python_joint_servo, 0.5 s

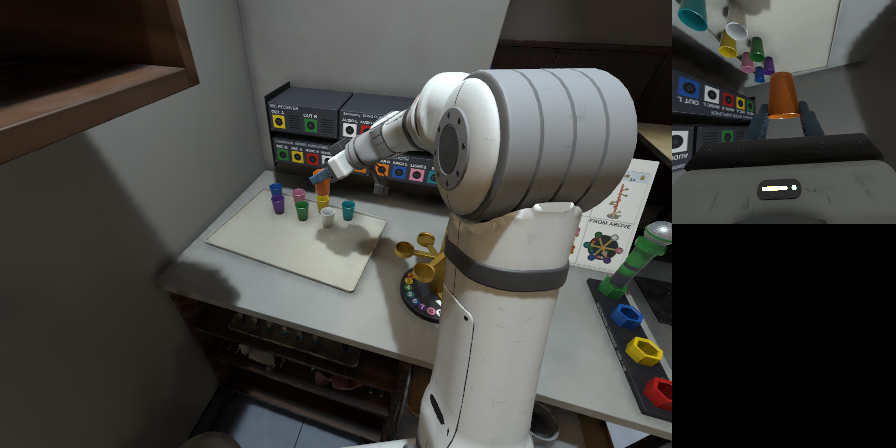R joints 3 14 104 60 44 -90, 651 106 250, 51 58 -64, -75 66 -1, 41. Torso joints 379. Base. Head -6 39. Camera 9 141 621, 77 -8 -63, -11 -99 0
arm.servo_j([0.049, 0.240, 1.808, 1.050, 0.767, -1.580])
arm.gripper.move(0.041)
torso.move(0.379)
base.move(0.000, 0.000, 0.000)
head.move(-0.108, 0.685)

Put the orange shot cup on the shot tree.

arm.servo_j([0.310, 0.006, 2.008, 0.999, 0.998, -1.699])
arm.gripper.move(0.039)
